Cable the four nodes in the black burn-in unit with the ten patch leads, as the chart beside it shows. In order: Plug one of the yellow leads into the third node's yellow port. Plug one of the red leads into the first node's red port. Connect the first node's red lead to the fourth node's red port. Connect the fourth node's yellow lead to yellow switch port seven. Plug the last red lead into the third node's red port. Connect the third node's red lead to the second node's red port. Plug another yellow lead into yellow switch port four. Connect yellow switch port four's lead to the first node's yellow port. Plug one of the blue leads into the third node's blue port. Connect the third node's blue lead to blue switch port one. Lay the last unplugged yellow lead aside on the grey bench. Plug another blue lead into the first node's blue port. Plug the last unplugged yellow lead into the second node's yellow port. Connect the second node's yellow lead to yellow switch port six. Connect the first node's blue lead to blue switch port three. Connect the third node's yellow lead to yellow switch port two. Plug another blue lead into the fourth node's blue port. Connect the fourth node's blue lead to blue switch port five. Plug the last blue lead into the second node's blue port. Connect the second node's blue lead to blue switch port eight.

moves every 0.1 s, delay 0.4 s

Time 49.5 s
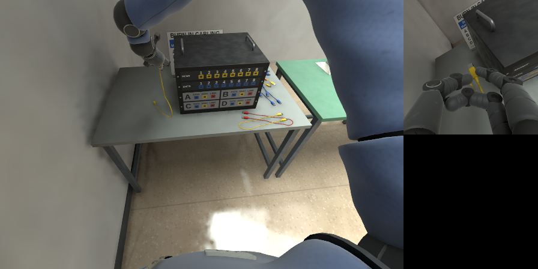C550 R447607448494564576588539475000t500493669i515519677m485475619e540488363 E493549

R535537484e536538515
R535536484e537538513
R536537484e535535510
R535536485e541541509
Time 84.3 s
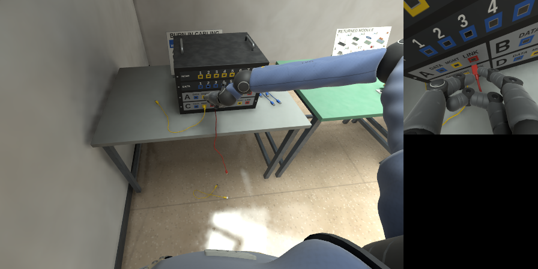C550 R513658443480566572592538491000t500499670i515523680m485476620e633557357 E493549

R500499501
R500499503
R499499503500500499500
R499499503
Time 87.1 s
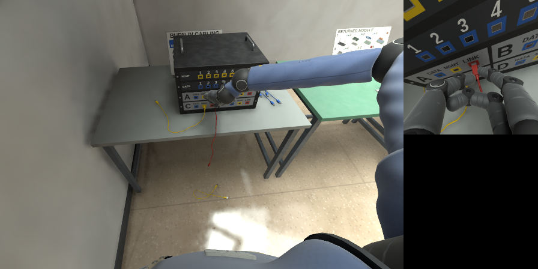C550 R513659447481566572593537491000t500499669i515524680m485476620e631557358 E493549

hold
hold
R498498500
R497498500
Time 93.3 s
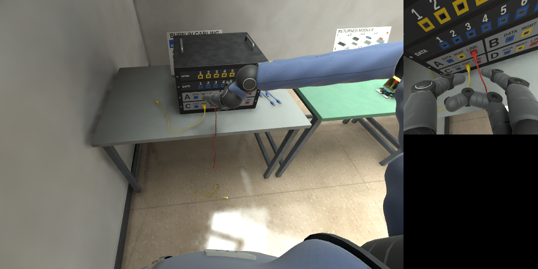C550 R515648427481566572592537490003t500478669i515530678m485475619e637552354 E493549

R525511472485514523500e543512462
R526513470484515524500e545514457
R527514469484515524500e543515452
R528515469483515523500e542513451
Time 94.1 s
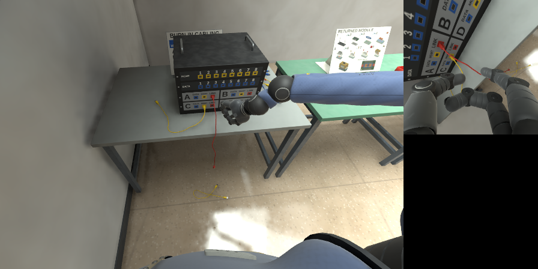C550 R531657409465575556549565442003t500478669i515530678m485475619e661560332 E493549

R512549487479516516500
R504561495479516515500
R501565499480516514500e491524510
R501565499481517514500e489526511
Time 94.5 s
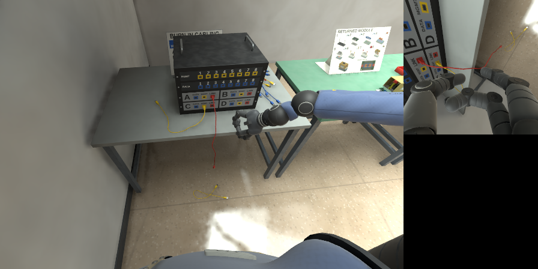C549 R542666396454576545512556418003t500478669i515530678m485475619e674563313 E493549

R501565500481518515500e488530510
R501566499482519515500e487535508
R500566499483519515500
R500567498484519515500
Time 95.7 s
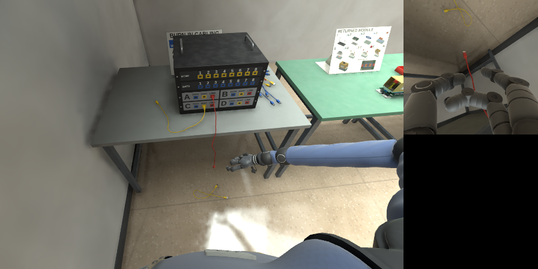C550 R544746394434569529438471428003t500478669i515530678m485475619e659606319 E493549

R484520513
R490507508501501499500
hold
R500498500
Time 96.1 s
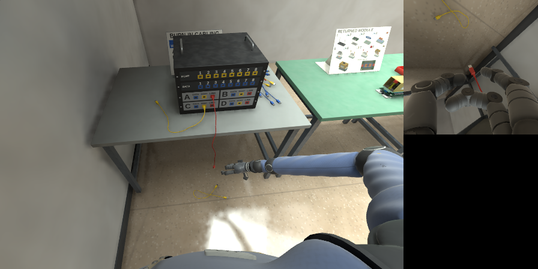C550 R539773399433567532430457443003t500478669i515530678m485475619e644625321 E493549

hold
hold
hold
hold
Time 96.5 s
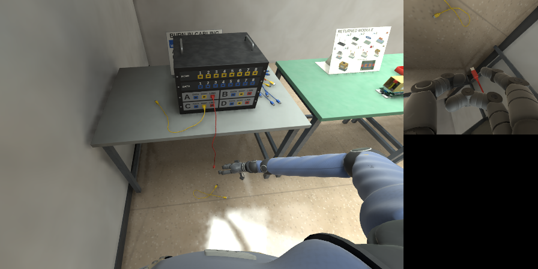C550 R536777402433567533429458443003t500478669i515530678m485475619e638630323 E493549

R500498500
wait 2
R499499500
hold
R497500499500502500500
R494503497500506500500
R488506498500508499500
R483508501500509499500
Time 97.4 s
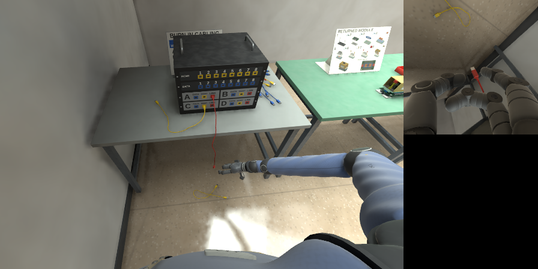C550 R536777402434567533429458443003t500478669i515530678m485475619e638630323 E493549

R481505508500508500500
R485502511
R490500510
hold
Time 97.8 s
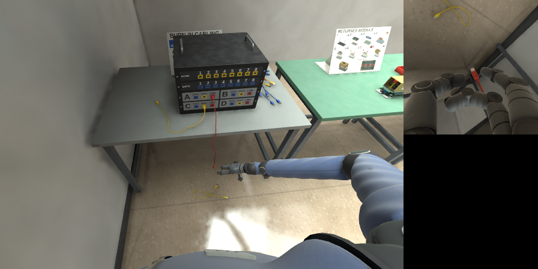C550 R533779402436567537425458448003t500478669i515530678m485475619e637633322 E493549

hold
hold
hold
R496498503502500501500
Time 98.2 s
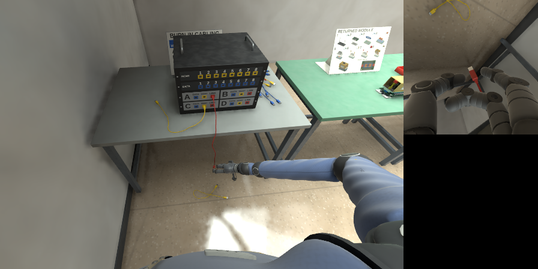C550 R527780406439567541422458454003t500478669i515530678m485475619e632637323 E493549

R494498506503500502500
R492499507503500503500
R493498507503500503500
R496498504
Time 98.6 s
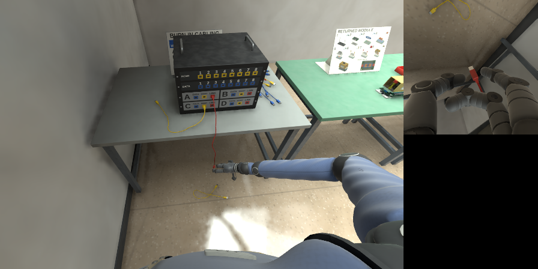C550 R527780406439567542422458454003t500478669i515530678m485475619e632637323 E493549

hold
hold
hold
Rt500516499i500488500
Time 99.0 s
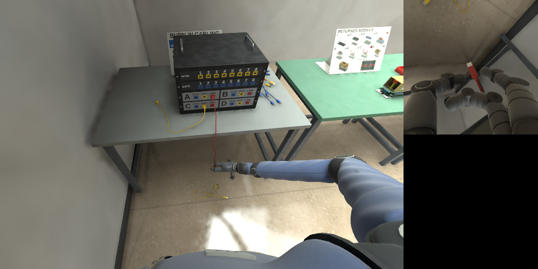C550 R524780410436563544424457452003t500478669i515530678m485475619e629640322 E493549

R499499500i500481494
Rt500516498i500481494
Rt500511498i500482493
R500498499t500518492i500482492
Rt500522489
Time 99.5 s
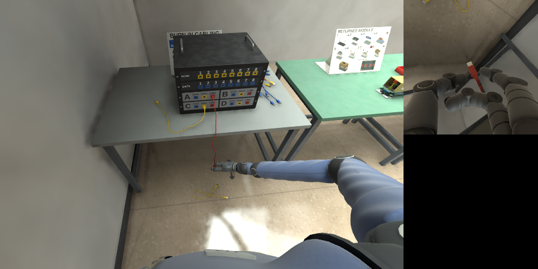C550 R524780410436563544424457452000t500485669i515525678m485475619e629640322 E493549

Rt500522488
Rt500521488
hold
Rt500518489
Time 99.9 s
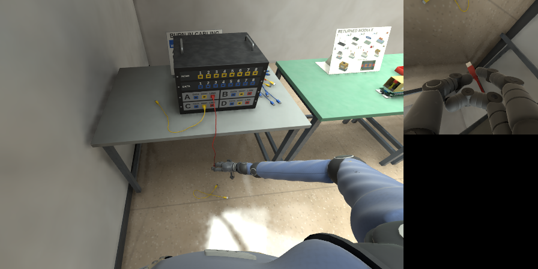C550 R524780410436563544424457452000t500494669i515520676m485475619e629640322 E493549

hold
hold
R501494491
R502488481
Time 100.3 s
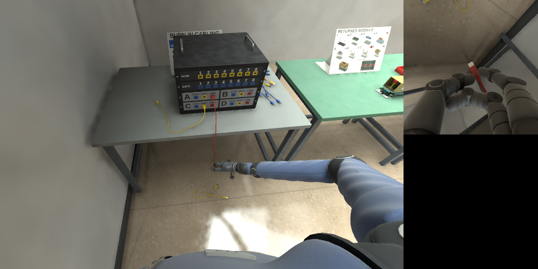C550 R524780410436563544424457452000t500498669i515524677m485475619e629640322 E493549

R504479469e524487490
R503472463501499500500e529482489
R504464463502497499500e533476489
R502458468503495498500e532473492
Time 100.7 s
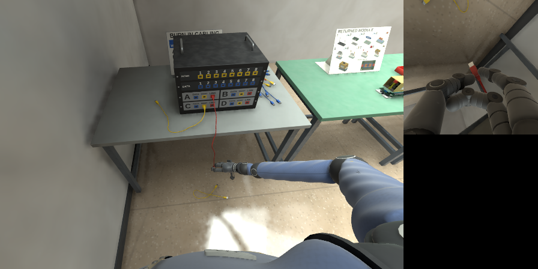C550 R524780409436563544424457452000t500498669i515524677m485475619e630640322 E493549

R502451477504493497500
R500447486505491496500
R500444493506489496500
R499444498507488495500e521462504
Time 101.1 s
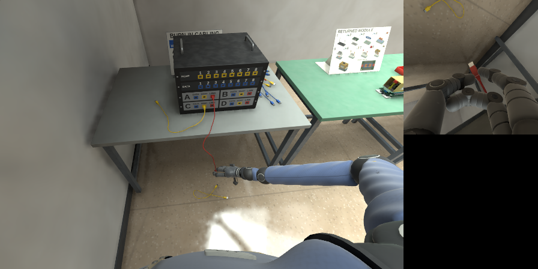C550 R526766393436563544424459449000t500498669i515524677m485475619e642632317 E493549

R499444501507487494500e518461506
R499443501508486492500e517461505
R499444501510485490500e515463504
R498443501512484489500e514464503
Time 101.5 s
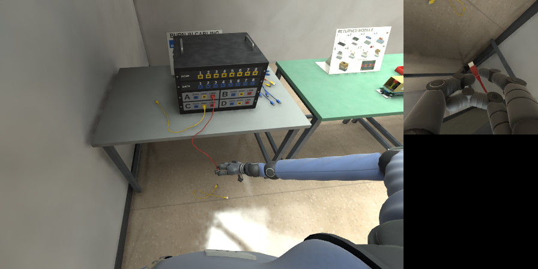C550 R526747387435564542428467439000t500498669i515524677m485476619e655618315 E493549

R499443500514483488500e513466501
R499445500515482488500e513467499
R499443500516482488500e512468498
R499444500516483488500e511470497
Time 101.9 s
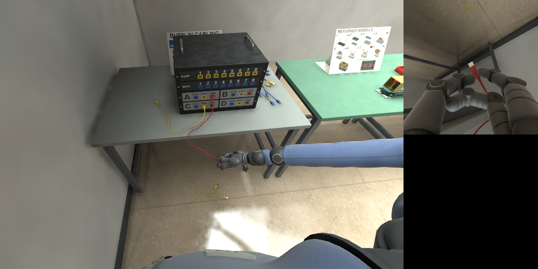C550 R526721387436567538440487421000t500498669i515524677m485476619e662602317 E493549

R498446500516483488500e511472496
R498444500517483488500e509472496
R498446500517484488500
R499448500518485488500
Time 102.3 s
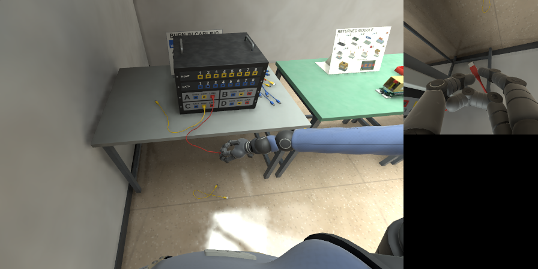C550 R527698387438569538462515409000t500498669i515524677m485476619e668587317 E493549

R500449500519485490500
R503451503519485490500
R512464511518487488500
R523478520517490485500e507486490
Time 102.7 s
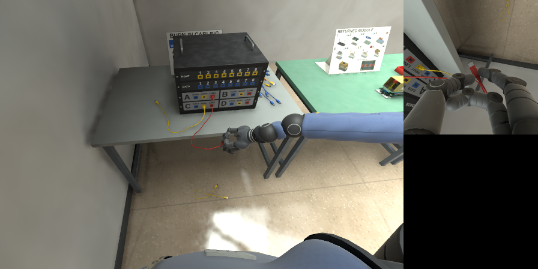C550 R527678387441570540485540409000t500498669i515524677m485476619e672576315 E493549

R532489528515492482500e505486494
R537495532514494479500
R539497534513494478500
R538498533512494477500
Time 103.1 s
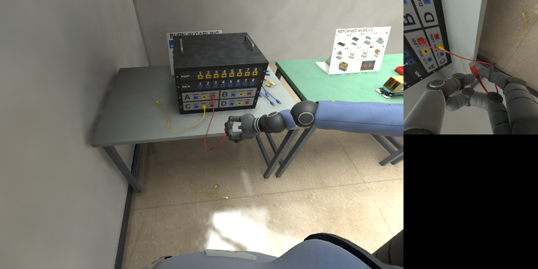C549 R531659391444567548515566426000t500498669i515524677m485476619e676569310 E493549

R538498533511495476500
R537498531510495476500
R536498530508494476500e494491510
R535500530507494475500
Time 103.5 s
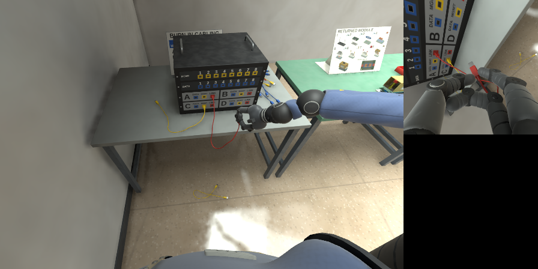C550 R547657405459571557543570443000t500498669i515524677m485476619e677564309 E493549

R529506526505495476500
R523515521503496478500
R513528514500497482500
R502538507497498487500
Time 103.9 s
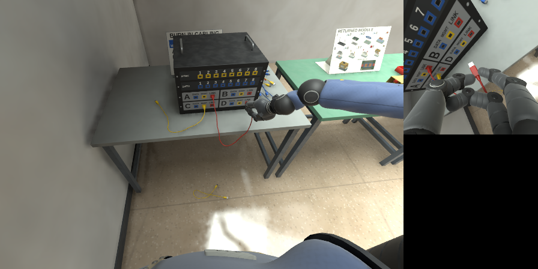C550 R563656419478573564570558458000t500498669i515524677m485476619e676561311 E493549

R496532510497499493500
R496517518499500497500
R496507523e486501517
R496505524e485502516
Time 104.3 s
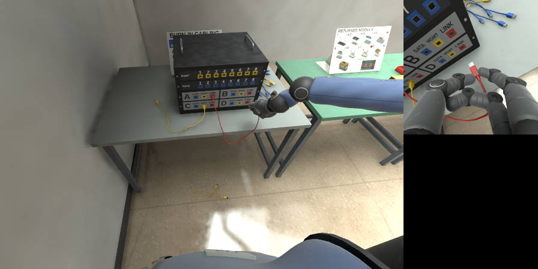C550 R572665427494576565586536465000t500498669i515524677m485476619e671561319 E493549

R496504525
R495505524
R496504522
R497503519
